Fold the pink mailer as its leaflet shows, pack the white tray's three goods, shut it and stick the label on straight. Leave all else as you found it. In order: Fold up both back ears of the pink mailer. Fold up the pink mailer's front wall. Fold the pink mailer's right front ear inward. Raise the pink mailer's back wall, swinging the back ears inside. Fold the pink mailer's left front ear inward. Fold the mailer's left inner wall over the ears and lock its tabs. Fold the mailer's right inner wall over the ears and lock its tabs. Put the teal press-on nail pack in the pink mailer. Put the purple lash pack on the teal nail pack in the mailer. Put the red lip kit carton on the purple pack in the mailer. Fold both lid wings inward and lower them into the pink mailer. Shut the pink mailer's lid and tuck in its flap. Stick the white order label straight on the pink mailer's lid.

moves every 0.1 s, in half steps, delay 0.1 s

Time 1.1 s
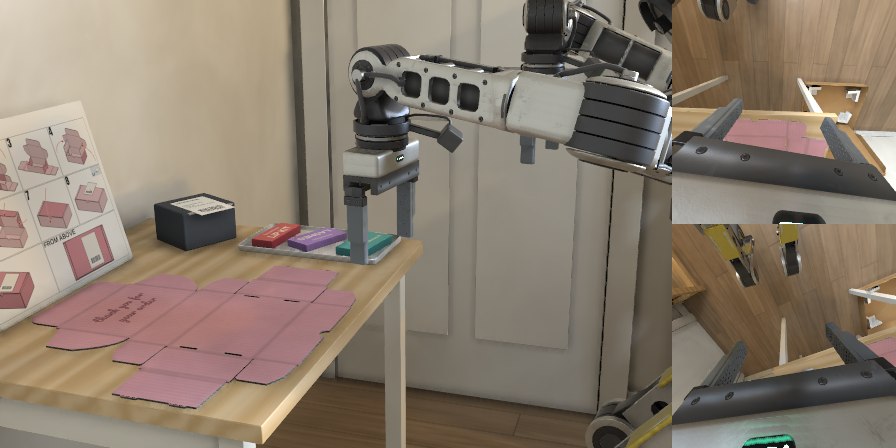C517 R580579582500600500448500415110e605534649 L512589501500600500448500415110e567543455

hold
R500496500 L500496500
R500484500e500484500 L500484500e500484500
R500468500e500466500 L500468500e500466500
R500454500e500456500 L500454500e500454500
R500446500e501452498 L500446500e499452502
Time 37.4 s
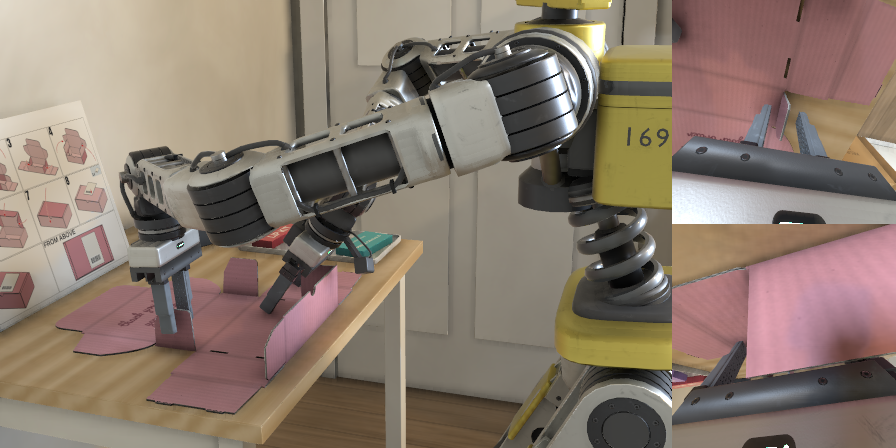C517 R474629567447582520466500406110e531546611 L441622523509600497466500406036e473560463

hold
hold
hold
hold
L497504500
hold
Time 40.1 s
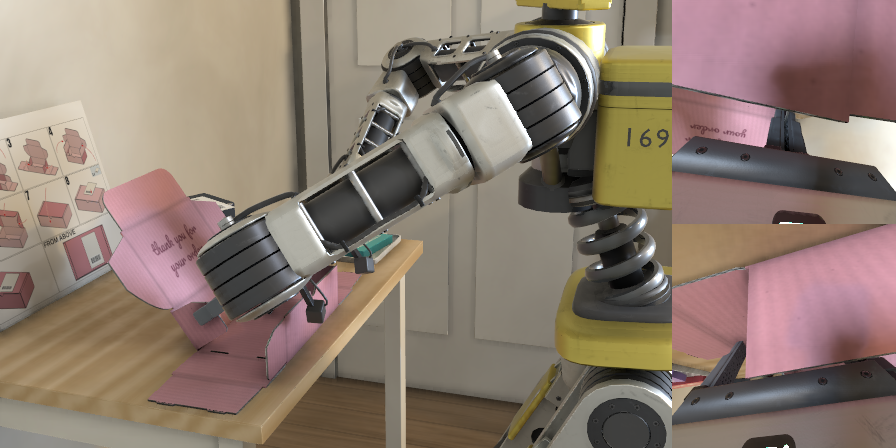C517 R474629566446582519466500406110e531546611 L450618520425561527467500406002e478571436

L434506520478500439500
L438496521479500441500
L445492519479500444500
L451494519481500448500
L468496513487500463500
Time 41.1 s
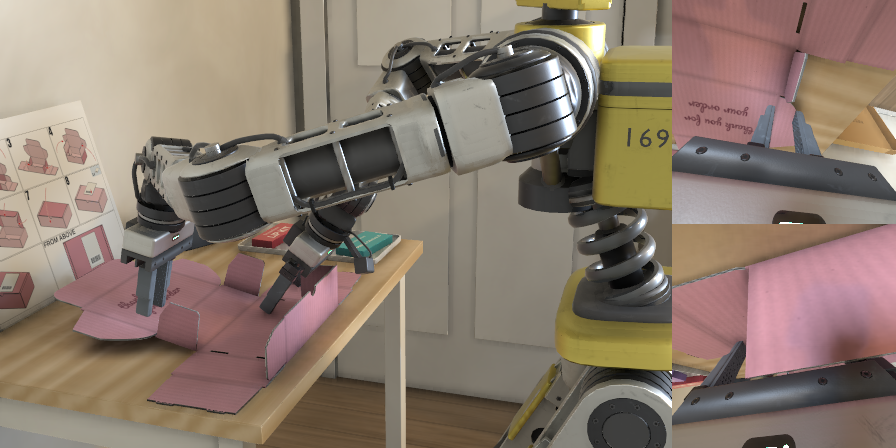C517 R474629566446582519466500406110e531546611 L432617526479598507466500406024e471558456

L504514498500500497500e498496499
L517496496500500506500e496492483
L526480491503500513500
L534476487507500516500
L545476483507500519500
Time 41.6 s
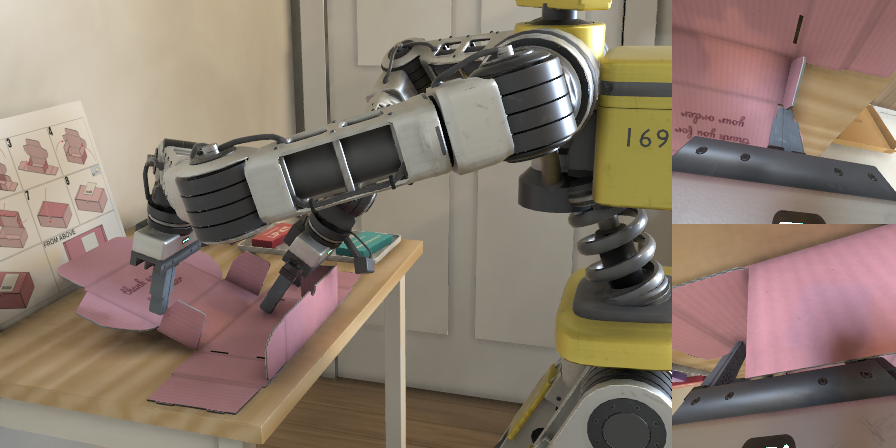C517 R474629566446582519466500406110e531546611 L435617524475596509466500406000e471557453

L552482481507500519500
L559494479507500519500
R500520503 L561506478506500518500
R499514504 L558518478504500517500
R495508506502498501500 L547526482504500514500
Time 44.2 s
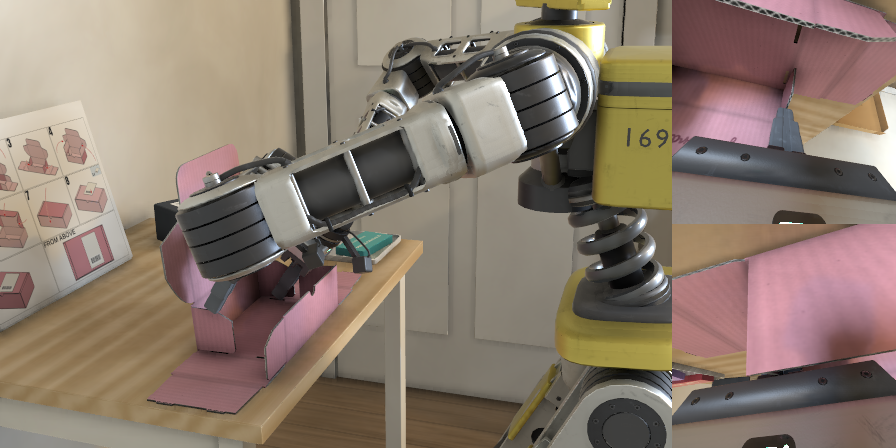C517 R473629567446582520466500406003e531546611 L455614518452586518466500406000e474561436

L552492432496502449500e511472431
L570490410499504442500e525472408
L583502408501504446500e537480403
L591510425502502463500e538490420
L591518454504502480500
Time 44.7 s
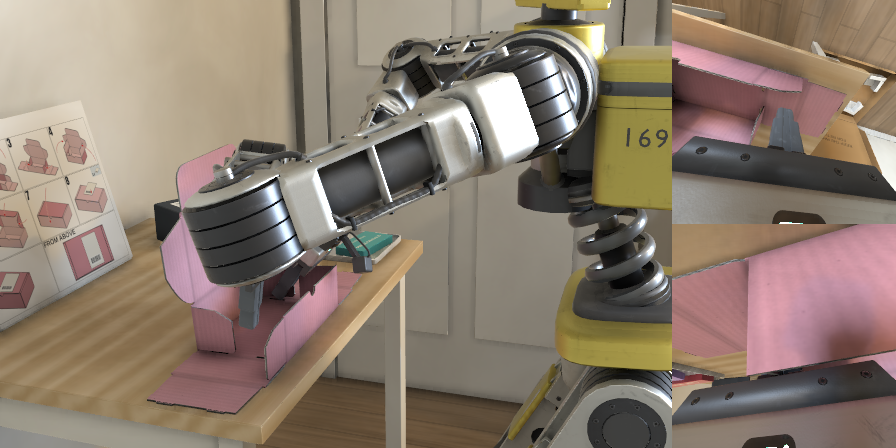C517 R473629567446582519466500406003e531546611 L471613499489598518467514407000e479556419

L560546491503502490500
L518570515501502493500
L471562528499502486500
L439534532502504478500
L432512550508504481500
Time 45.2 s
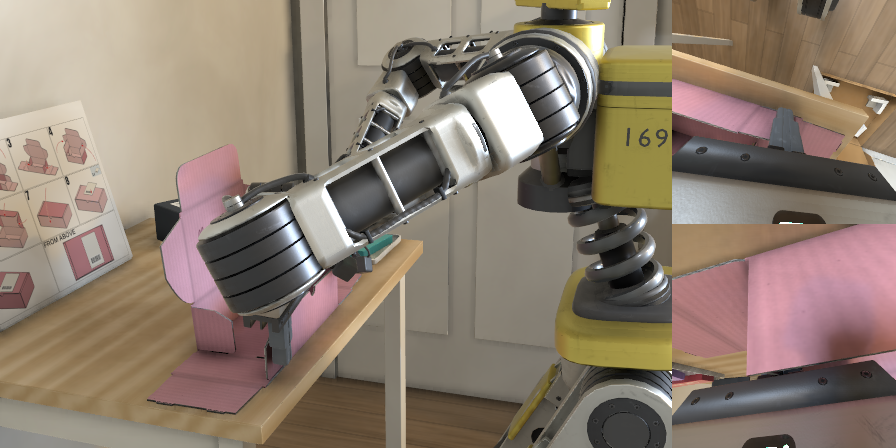C517 R473629567446582519466500406003e531546611 L477626499502598520467519407000e482561416

L448502571513502490500
L485500584515500494500
L518500581517498496500e488516545
L545500561517498496500
L554500538514500496500
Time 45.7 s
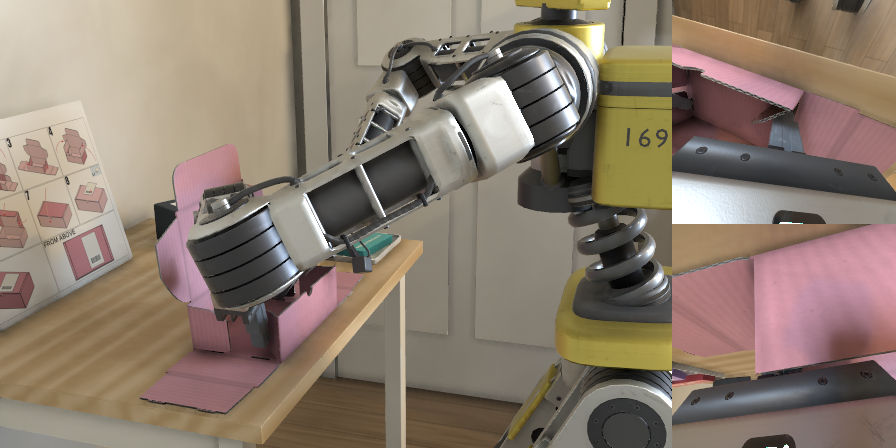C517 R473629567446582520466500406003e531546611 L472627518511594532469533411000e478565429

L538500517
L510496503
L478478489492498509500
L454456474486496520500
L446440462490492531500
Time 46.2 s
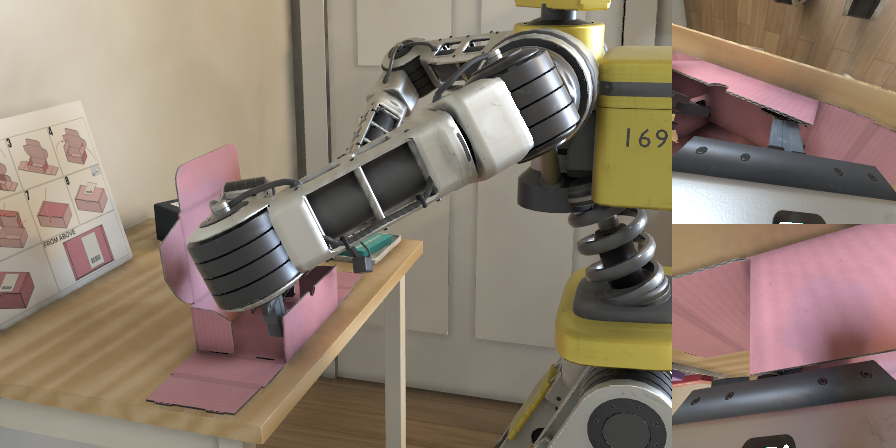C517 R473629567446582519467500406003e531546611 L475623519508594533468533411000e477565430

L451440459494490535500
L471462473499494523500
L489488491501498508500
hold
hold
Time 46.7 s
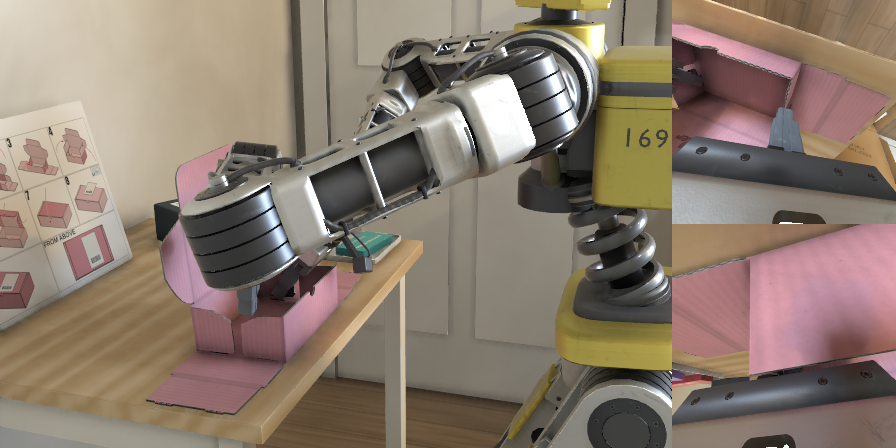C517 R473629567446582519467500406003e531546611 L467613513488595530467525409000e477558424

hold
hold
L500500500
hold
hold
R500506500 L471490466512494513536
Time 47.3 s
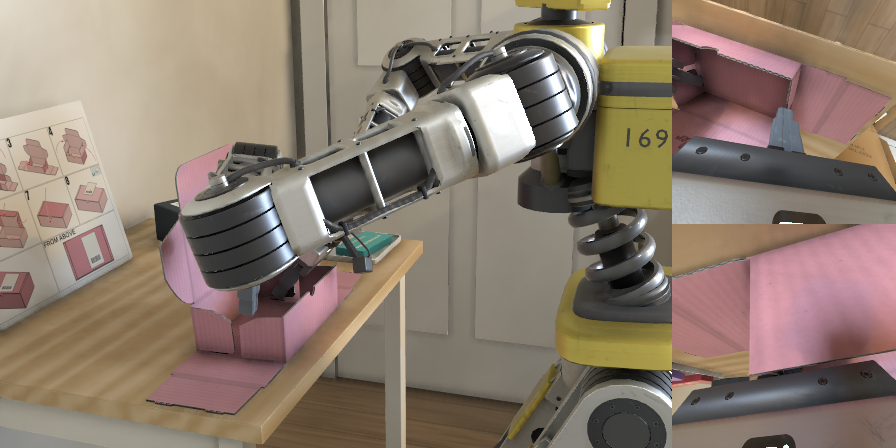C517 R473629567446582519467500406003e531546611 L467613513488595530467525409000e477559424

R499504502 L445482428528490526500
L436486405532488527500
L439500407527490520500e576464394
R499502502494500500500 L440512410524492515500
R499500502489500504500e514494514 L441522409522492511500
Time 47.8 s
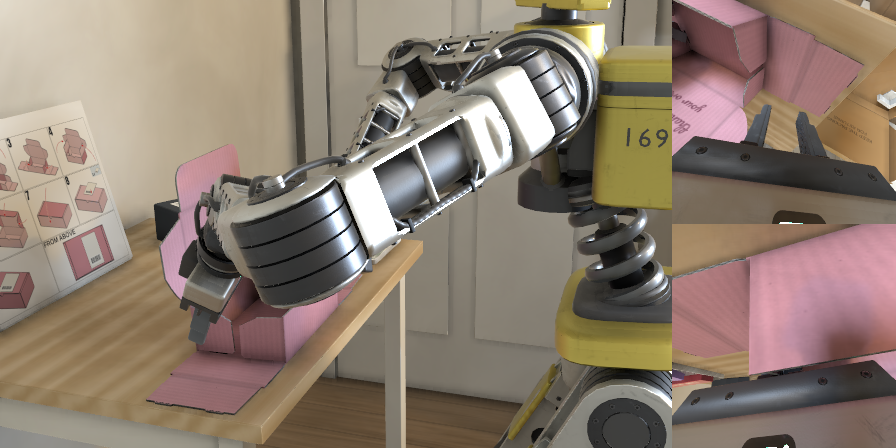C517 R473629567446582519466500406003e531546611 L455611495470584546469537412036e491553401

R499498502481500507500 L444526408524492509500
R502494501475500508500 L447526417522492508500
R502494501472500508500 L469528456517494504500
R500496503474500509500 L496530502514498499500
R499498502484500507500 L513526540
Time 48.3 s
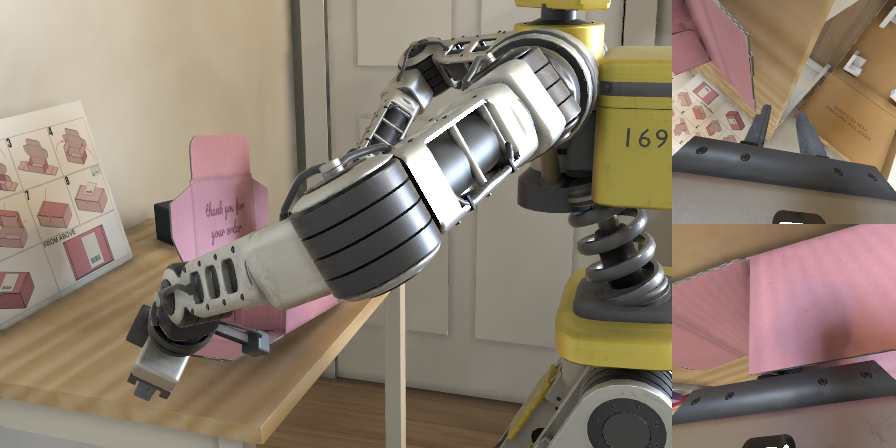C517 R473628568440580503467479408003e538547617 L442619475460570559472552420036e503548390

R500500500496500502500 L519512558503500500500
R500502497509500495500 L519484555
R500504497519500493500 L516460543
R500506497525500492500e456486471 L519446549
R498506499526500491500 L524442565
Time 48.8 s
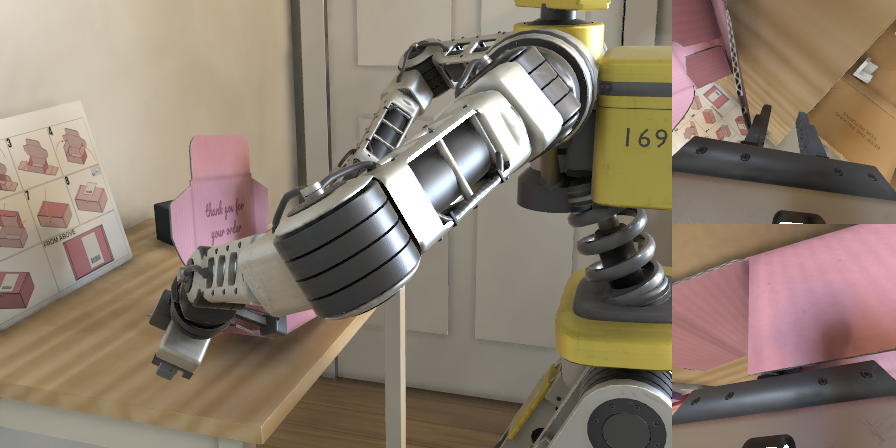C517 R473629567441581507467484407003e539547617 L447616487461569561472554421036e500552393

R498504499523500491500 L526450574
R500504500516500493500 L528464576e464524540
R500504500 L527482577497500500500e458528551
R500504500504500498500 L526496574493500502500
L524512567489500504500
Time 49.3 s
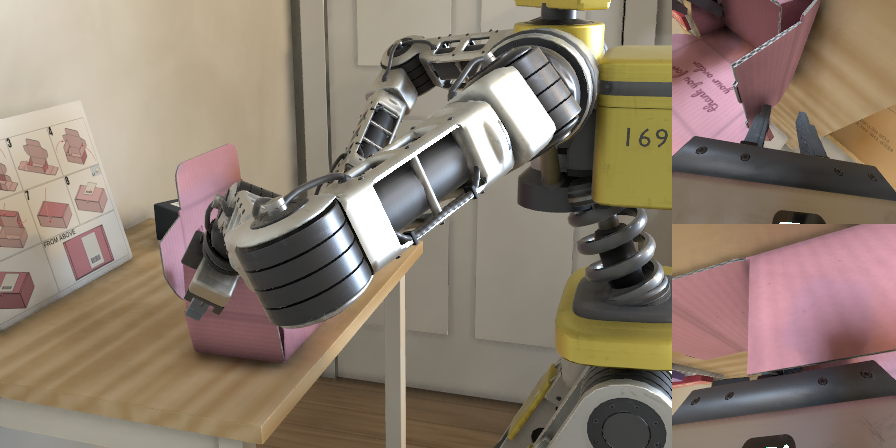C517 R473629567446582519466500406003e531545611 L454606507460570560472553420036e492558402

L522524558488500505500
L516532543482502506500
L511536530475502508500
L506540518466500513500
L504546508459500515500
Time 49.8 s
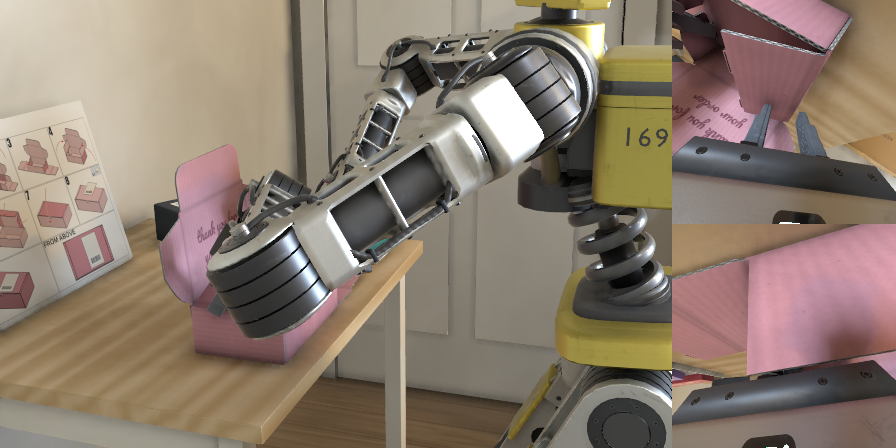C517 R473629567446582520466500406003e530545610 L458612519456576548469537412036e483567419

L500548503460500513500e479512569
L500548500461500512500
L497550495468500510500
L496548492479500506500
L496532492489500504500
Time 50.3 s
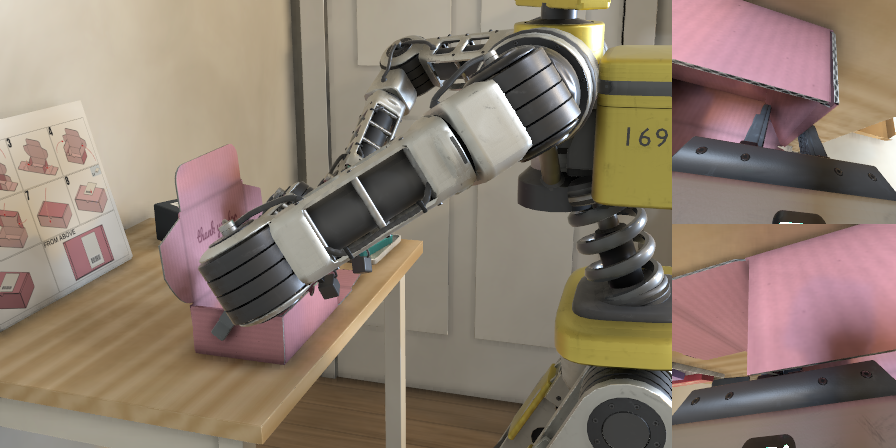C517 R473629567446582520466500406003e530545610 L458624520447581522466504406036e479572436

L498514496
hold
L498502499498500499500
hold
hold
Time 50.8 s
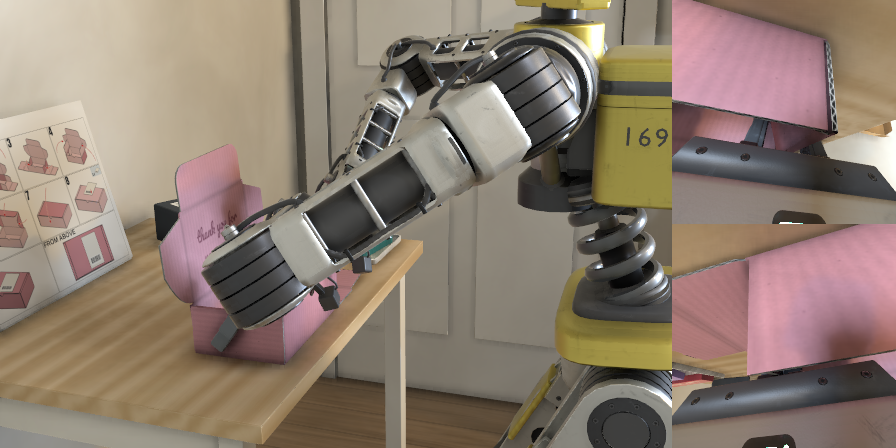C517 R473629567446582520466500406003e530545610 L458627519446582520466500406036e479573437

L496500492500500500464
L495500488
L495502488
hold
L498504499
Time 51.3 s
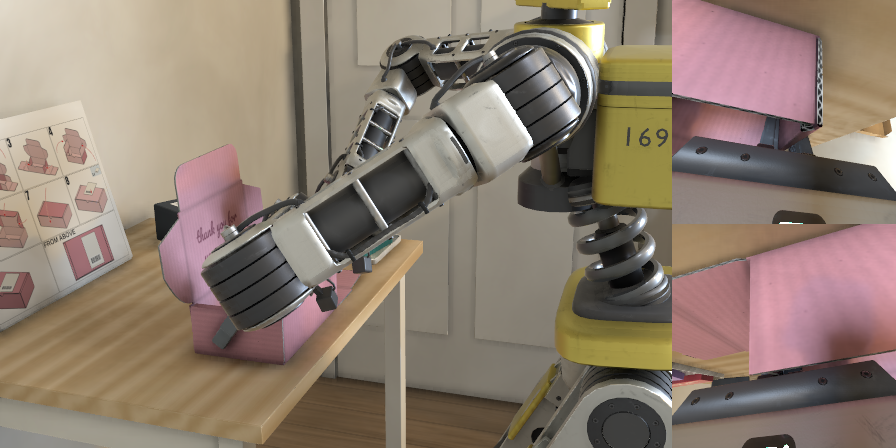C517 R473629567446582520466500406003e530545610 L457626517446582520466501406009e479572435

hold
hold
L498516499500500500497
L498530499
L500540497
L500544497498500499507
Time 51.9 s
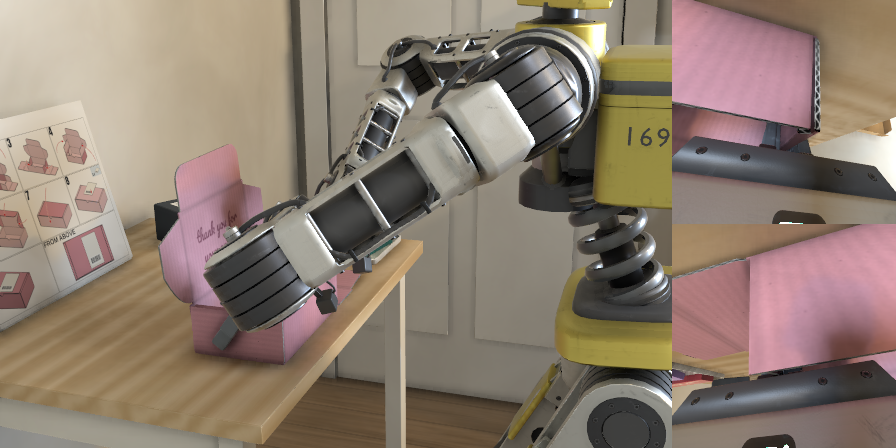C517 R473629567446582520466500406003e530545610 L457627517445581520466500406010e480573435

L500540497
hold
hold
hold
R523466491500500497533 L498516499500500503490
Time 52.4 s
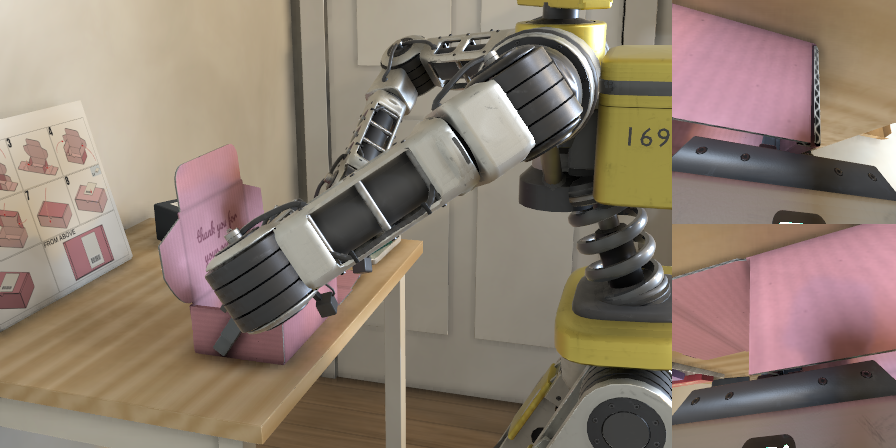C517 R473629567446582520466500406003e530545610 L458629517447583519466500406010e480573435

R546430486497500495500 L499504502e497498500
R550410493487500497500 L497502497
R546424520480500499500 L497502500
R533450554468500504500e618468571
R520474582458500509500e651480572
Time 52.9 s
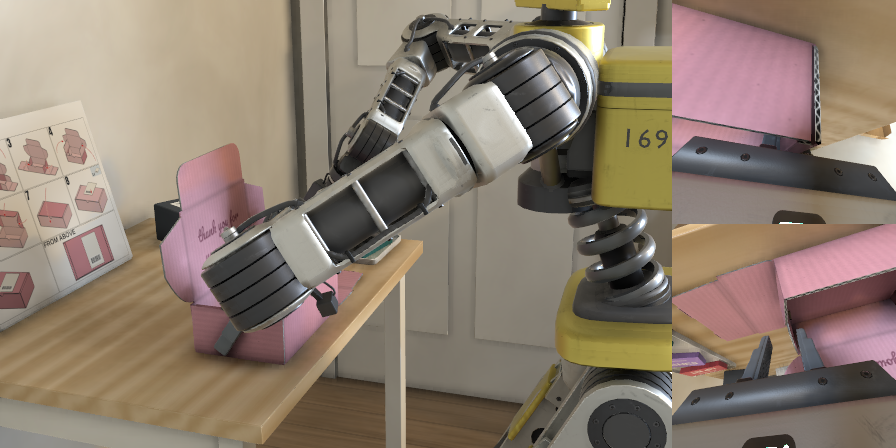C517 R484613569447584511466491406036e540536619 L458629517447583519466500406009e479573435

R516492597458500512500e660500556
R514502601466500513500e646518534
R516514599473502514500e621526518 L497502500507498501500
R516520599481502513500e591522503 L498498499513498500500
R515522588487502512500e567518498 L498498499517500499500
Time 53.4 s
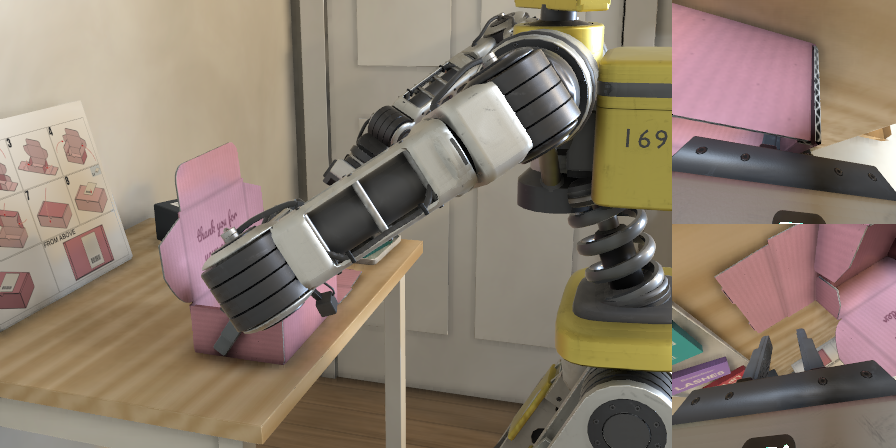C517 R488613594438577485468459415036e577537631 L458628517448583521467503406009e480573435

R514520577490502512500e545508499 L497498500519502495500
R511522562491502511500e528506498 L498496499522500492500
R501526527491502508500e504514498 L498494499523500491500
R492530488491500505500e487520500 L500496500522500492500
R484522457493500502500e479522500 L498498499514500496500
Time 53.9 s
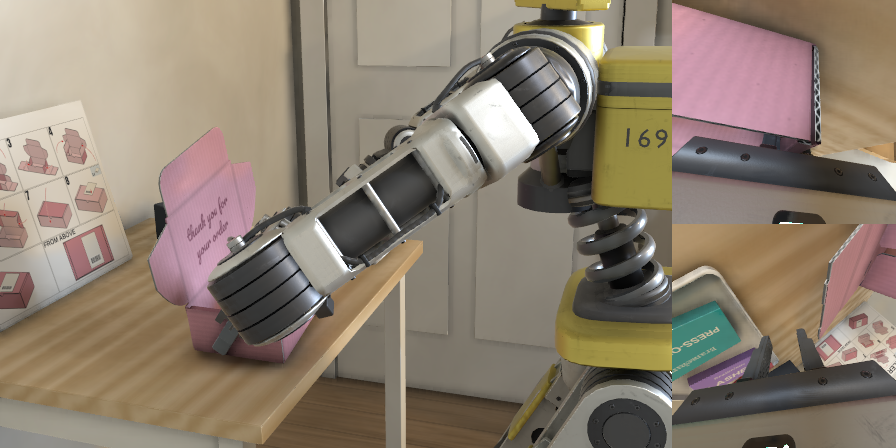C517 R490619609431569479471447420036e588541631 L457627517452580536467522408009e482572426

R481510445e480526499 L500500500503500500500
R483484449e493518499 L502500501489500504500
R485460459 L500502503481500507500
R481446451 L502504504477500509500
R476442435 L500506503474500509500
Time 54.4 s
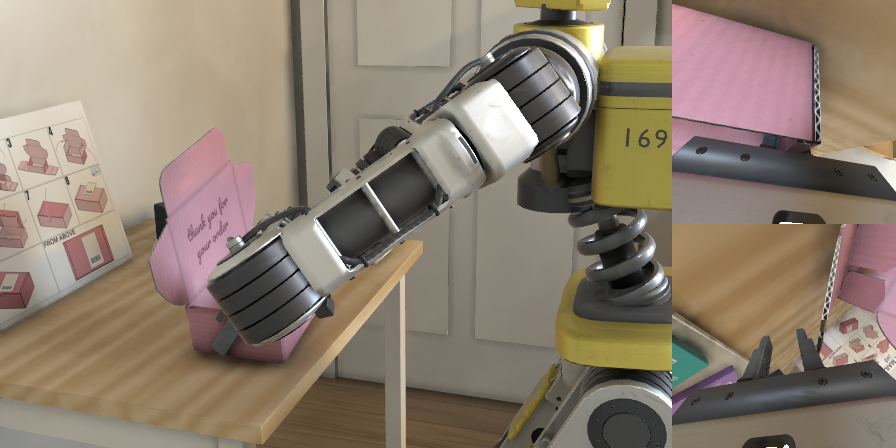C517 R486616596431569478471446421035e584545631 L457628517450581532467516407009e482572427

R472452427 L500506503477500509500
R472466424 L502506501482500506500
R471482423504500498500 L500504500491500505500
R472494424507500498500
R476510433510500498500e426520485
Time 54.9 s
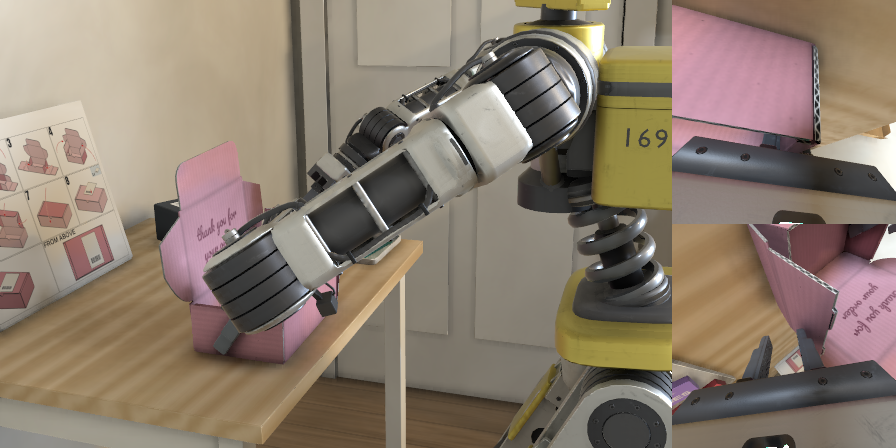C517 R479606577431570479471448420035e574548630 L458628517446582519467500406009e480573435

R479524444512500495500e427520481
R484530457518500491500
R489536470525498489500 L500504500
R494540482534498487500
R498546490540498484500
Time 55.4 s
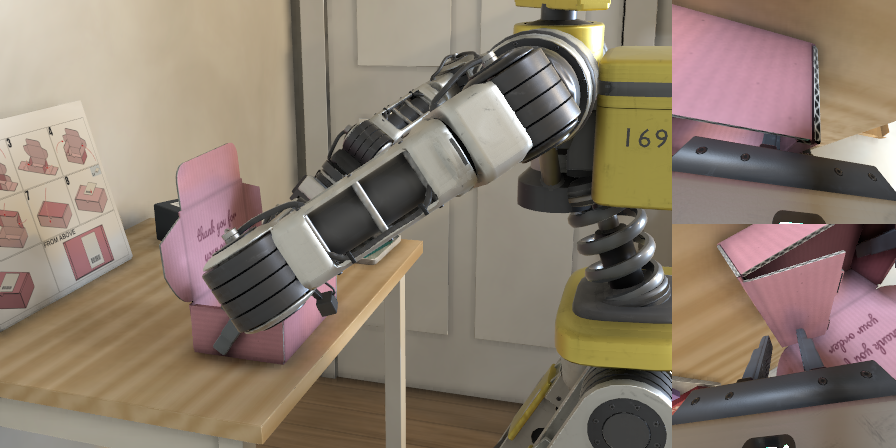C517 R474612565436576492468464412035e555554625 L458628517447583518467500406009e480573436

R500548494540500484500
R500548500536500486500
R503552505529500488500e457514467
R504550508522500490500e469512474
R502532507512500495500
